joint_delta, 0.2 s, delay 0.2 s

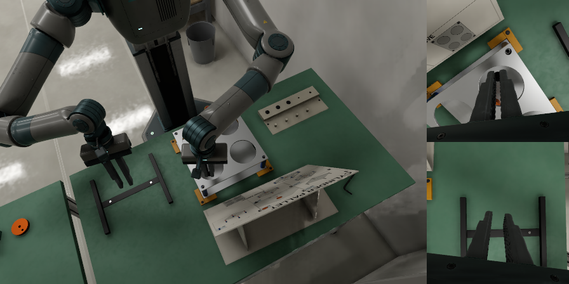R joints 55 55 -52 126 -121 100 67, 569 -320 179, 34 -5 -94, -16 -99 0, 20. L joints 79 4 -83 74 -102 93 42, 643 -68 130, -1 1 -100, -46 -89 0, 8. Torso joints 800. Base. Camera 1015 -162 1013, -46 15 -87, 44 90 -7

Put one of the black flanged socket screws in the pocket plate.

R501498499499499501500500 L506449496425494483450493 B500500500
